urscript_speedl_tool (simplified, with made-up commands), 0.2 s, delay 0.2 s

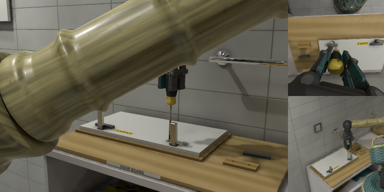R 75 141 839, 0 100 1, -62 -1 79, 31. Camera 344, 0 21 98, 100 0 0

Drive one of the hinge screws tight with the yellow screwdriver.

speedl(in_tool([0.001, -0.003, 0.000, 0.00, -0.01, 2.03]), a=5)
rq_move(206)
